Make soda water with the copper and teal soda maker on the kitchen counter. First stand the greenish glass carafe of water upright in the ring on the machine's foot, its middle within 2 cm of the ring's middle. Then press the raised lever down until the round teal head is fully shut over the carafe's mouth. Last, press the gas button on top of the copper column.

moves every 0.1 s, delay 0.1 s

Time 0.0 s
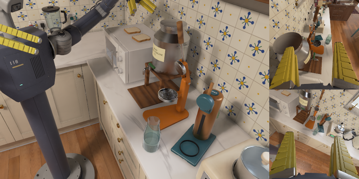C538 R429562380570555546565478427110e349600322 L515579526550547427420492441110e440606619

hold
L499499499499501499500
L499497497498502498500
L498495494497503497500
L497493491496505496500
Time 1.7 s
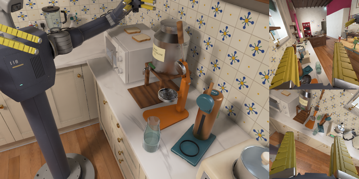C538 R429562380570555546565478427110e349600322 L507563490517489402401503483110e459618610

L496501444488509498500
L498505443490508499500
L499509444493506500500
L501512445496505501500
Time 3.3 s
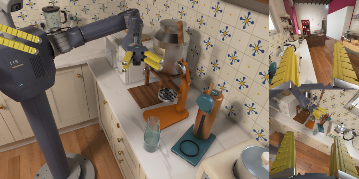C538 R429562380570555546565478427110e349600322 L511600410522495403403494478110e497598556

L503542482513483506500
L502542486512483505500
L502539491511483505500
L501539495511483506500e502491463
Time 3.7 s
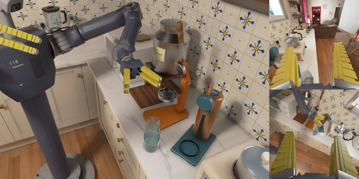C538 R429562380570555546565478427110e349600322 L512617403543513410410492456110e498585540

L500538498511483506500
L498538500510483506500
L498536503509483506500e503504464
L497536506509482506500e503508465
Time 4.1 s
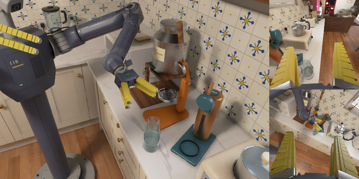C538 R429562380570555546565478427110e349600322 L512632402560528425423493436110e499583525

L497536509509482506500
L495535510508482506500
L495534513508482506500
L495533517507482506500
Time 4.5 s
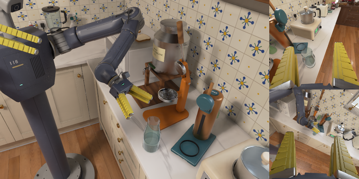C538 R429562380570555546565478427110e349600322 L510649407574543448444496417110e499585508

L495529517506484506500
L495525516505486505500
L496518512504489504500
L497512508503493502500
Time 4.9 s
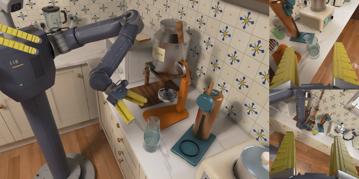C538 R429562380570555546565478427110e349600322 L508659413579551466461499408110e498585498

L499506505502496501500
L500503502
hold
hold
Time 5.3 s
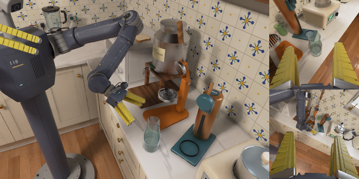C538 R429562380570555546565478427110e349600322 L508661414580553470464500407110e497585496

hold
L505509498e505513502
L511519495e510529503
L520532493e512538502
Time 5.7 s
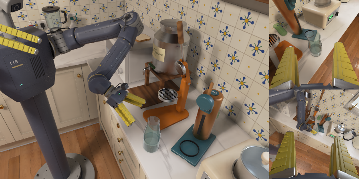C538 R429562380570555546565477427110e349600322 L510664413579553470464500407110e499591497

L524538491
L525537491
L523532491
L523527491
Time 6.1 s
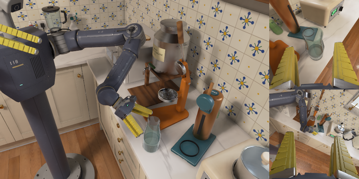C538 R429562380570555545565477427110e349600322 L520679410580553471465501406110e502604495

L522525491499500500460
L520521492499500500460e503523502
L515515494500501500460e504525506
L509508497
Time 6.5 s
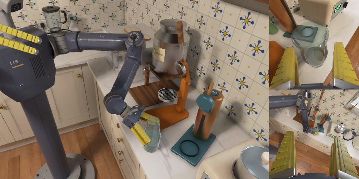C538 R429562380570555546565477427110e349600322 L527687407579553470465500406105e503613495

L504503499500501500461
hold
L500500500499500500500
hold
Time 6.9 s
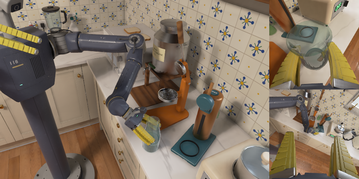C538 R429562380570555546565478427110e349600322 L529688406579553470464500407077e504615496

hold
L500491500
L500481500500499500500
L505473498500497500500
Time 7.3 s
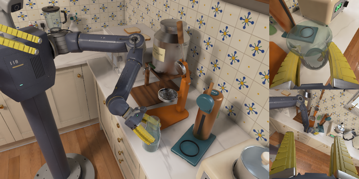C538 R429562380570555546565478427110e349600322 L529685407579553470465500406077e504613497

L511472496500496500500
L523479493500494500500
L533489491500492500500
L541496488500490499500
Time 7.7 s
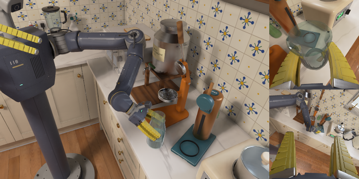C538 R429562380570555546565477427110e349600322 L535678405581553476471500404077e503609496

L546498487500489499500
L548497486499488500500
L548498487499488500500
L546498489500489500500e490510470
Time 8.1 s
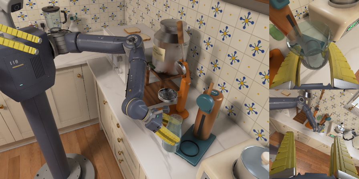C538 R429562380570555545565477427110e349600322 L557678399584553491489500401077e500613484

L543499494500490499500e490511473
L537500502500492499500e494510483
L530502510500495500500
L522503514500497500500
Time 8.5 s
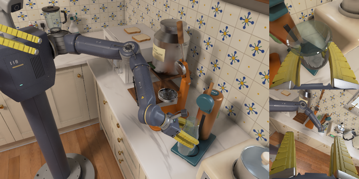C538 R429562380570555545565478427110e349600322 L573679399585553501501500400077e497618476

L515501513
L508501508
L503499504500499500500
hold
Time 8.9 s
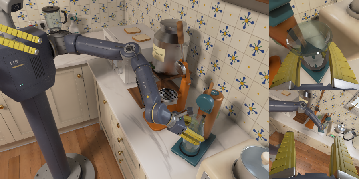C538 R429562380570555546565478427110e349600322 L577679403585553502502500400077e498619478

hold
L499502499
L498506499
L498508499
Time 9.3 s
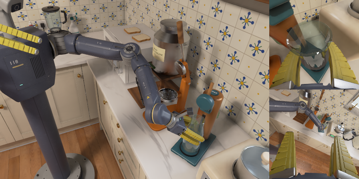C538 R429562380570555546565478427110e349600322 L577680403585553503503500400077e498619477

L499507500
L500506500
L500505500
L499503500
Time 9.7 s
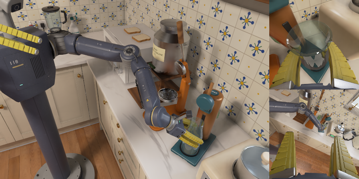C538 R429562380570555546565478427110e349600322 L577684403585553503503500400077e498622476

hold
L499501500
hold
L500499500
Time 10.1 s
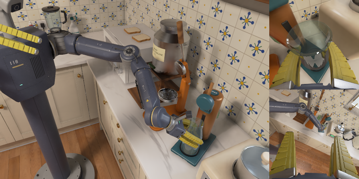C538 R429562380570555546565478427110e349600322 L576684403585553503503500400077e498622476

hold
hold
hold
hold
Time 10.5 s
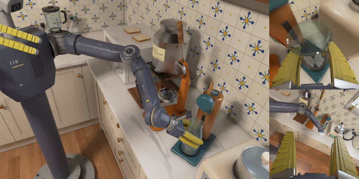C538 R429562380570555546565478427110e349600322 L576684403585553503503500400077e498622476

hold
hold
hold
L499499500500500500524
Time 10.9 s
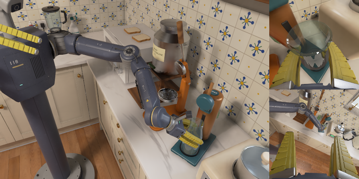C538 R429562380570555546565478427110e349600322 L576684403585553503503500400077e498622476

L500500500
hold
hold
hold
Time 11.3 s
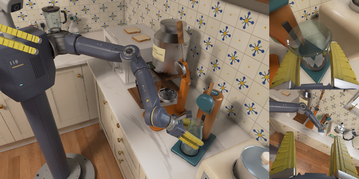C538 R429562380570555546565478427110e349600322 L576684403585553503503500400097e498622476

hold
hold
hold
L491495500
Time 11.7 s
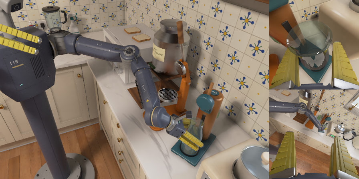C538 R429562380570555546565478427110e349600322 L576684402585553503503500400104e498622476

L482488500
L471478500
L465471500500500500460
L464464499500499501460
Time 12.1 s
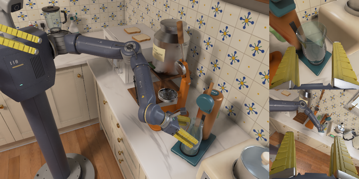C538 R429562380570555546565478427110e349600322 L566676402585553502503500400104e499615480

L469458499500497501460e497467501
L479451498500496501500
L488445497501496501460
L497442498501497502460
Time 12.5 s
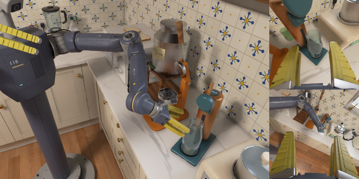C538 R429562380570555546565478427110e349600322 L557660402585553504506499400082e498605481

L502441497500497502460
L505441497500497501460
L505441497500497501460e489471494
L509443500500497501460e488473494
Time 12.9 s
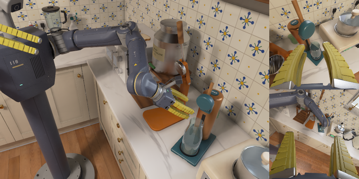C538 R429562380570555546565478427110e349600322 L558636401583555508510500400048e495593480

L514443502500497500460
L523450507500497500500
L532457511500497501500
L542469517500497501500
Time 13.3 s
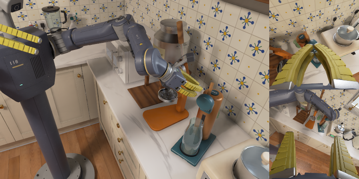C538 R429562380570555546565477427110e349600322 L567612403581557512514500401000e491584477

L548480520500497500500
L548491520
L544499519500498499500
L535501515
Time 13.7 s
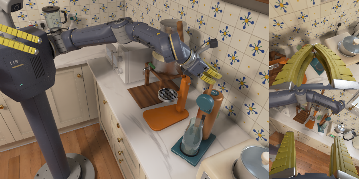C538 R429562380570555545565477427110e349600322 L583607410580558515518501402000e490586474

L524502510
L511501505
L504501502
hold
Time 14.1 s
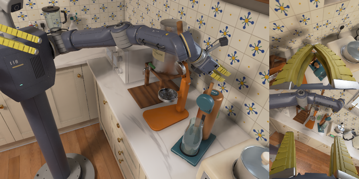C538 R429562380570555546565477427110e349600322 L591607415581557516519500402000e490590470

hold
hold
hold
L501510500
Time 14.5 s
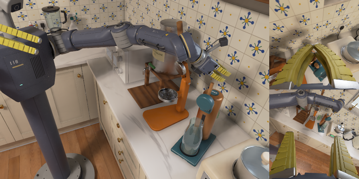C538 R429562380570555546565478427110e349600322 L591607414581557515519500402000e490590470

L501521500
L500529499e507508508
L497528496
L489520488
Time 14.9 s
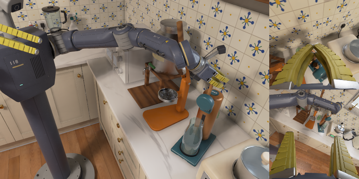C538 R429562380570555546565478427110e349600322 L591617414581557516519500402000e492593473

L483513481
L478510475
L477512474
L477516474500500501500
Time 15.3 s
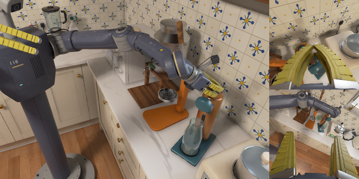C538 R429562380570555546565478427110e349600322 L585621406581557515518500402000e491594471

L479519476
L480523478e494507486
L483526481
L486528484
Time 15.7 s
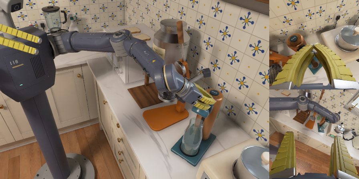C538 R429562380570555546565478427110e349600322 L576630397581557515518500402000e489597464

L488529487
L492526491
L494523493
L496517496
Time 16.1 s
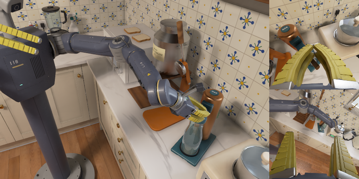C538 R429562380570555546565477427110e349600322 L572642391581557516519500402000e488604460

L497513497
L498511498
L499509499
L500506500
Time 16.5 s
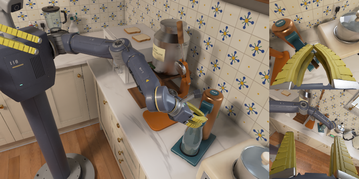C538 R429562380570555546565478427110e349600322 L571646390581557515519500402000e488606460

L500504500
hold
hold
L502494502499499500500
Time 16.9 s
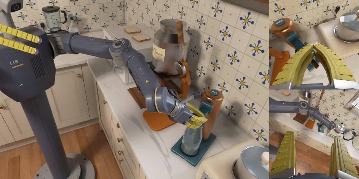C538 R429562380570555546565477427110e349600322 L571646390581557516518501402000e488606460

L504483504499498500500
L507468508500496500500e494484496
L509459511500495500500
L514458519500494500500
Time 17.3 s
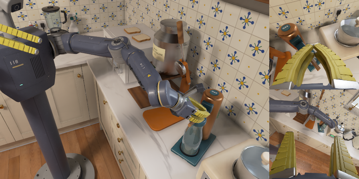C538 R429562380570555546565478427110e349600322 L573636393580557519523500403000e486601458

L520463527500494500500
L526476536500494500500
L529486541500494500500
L530494544500494499500
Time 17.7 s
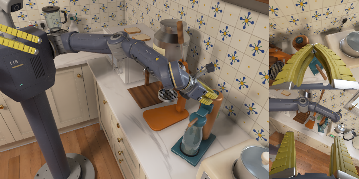C538 R429562380570555546565477427110e349600322 L581625404578558525530500405000e486598460

L530496544500494499500
L527498540500495500500
L524500535500495500500e506500510
L517505525
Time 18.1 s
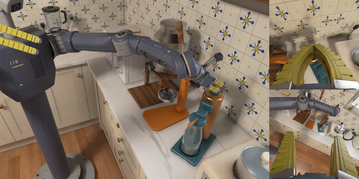C538 R429562380570555546565477427110e349600322 L594624423575558531538500408000e491599468

L510509516501498499500
L505517507
L502521501
L500519500
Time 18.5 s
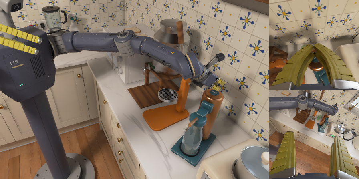C538 R429562380570555546565478427110e349600322 L596630428575557533540500408000e493601471

L500513501
L500510501
L500510499
hold
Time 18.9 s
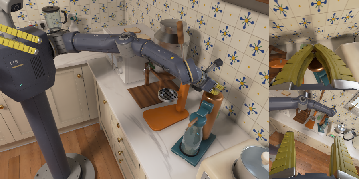C538 R429562380570555546565477427110e349600322 L596634428576557533540500408000e494603472

L500507499
hold
hold
hold
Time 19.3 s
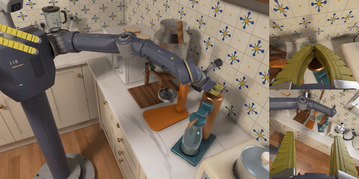C538 R429562380570555546565477427110e349600322 L596634428576556533540500408000e494603472

hold
hold
hold
hold
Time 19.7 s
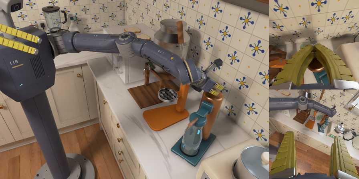C538 R429562380570555546565477427110e349600322 L596634428576556533540500408000e494603472

hold
hold
hold
hold
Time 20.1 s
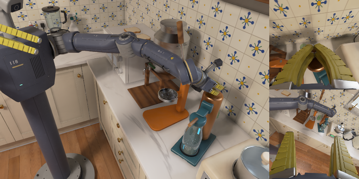C538 R429562380570555546565477427110e349600322 L596634428576556533540500408000e494603472

L496497498
L491487496500500501540
L481475491499500501540
L472469488500500500540
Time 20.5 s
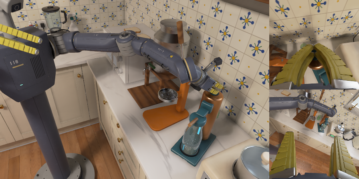C538 R429562380570555546565478427110e349600322 L593629426575557533540500408004e494600474

L462473484500500500540e496474507
L455481482500499501540e495475505
L451485480500499501540e494478501
L452487480500500501540e492481498
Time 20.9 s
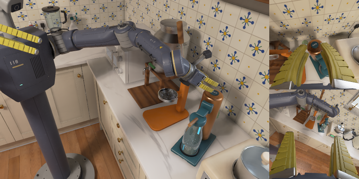C538 R429562380570555546565478427110e349600322 L578620420575557532540500408041e493592476

L456489481500500500540
L461491484500499500540
L470493487501499501540
L480496491501499501529
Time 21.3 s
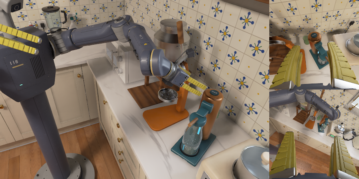C538 R429562380570555546565478427110e349600322 L560616412576557532540500408094e489584475

L490498496
hold
hold
hold
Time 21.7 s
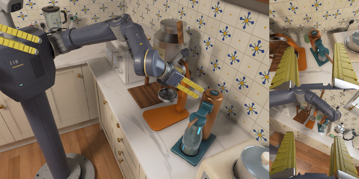C538 R429562380570555546565478427110e349600322 L558615411575557533540500408110e489583474

hold
hold
hold
hold
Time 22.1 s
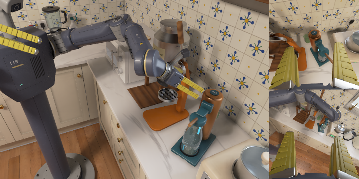C538 R429562380570555546565478427110e349600322 L557615411575557533540500408110e488583474

hold
hold
hold
hold
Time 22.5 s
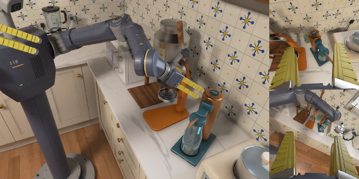C538 R429562380570555546565478427110e349600322 L557615411575557533540500408110e488583474

hold
hold
hold
hold
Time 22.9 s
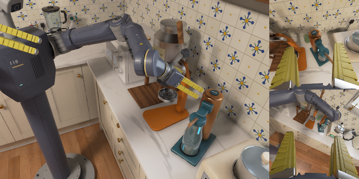C538 R429562380570555546565478427110e349600322 L557615411575557533540500408110e488583474

done
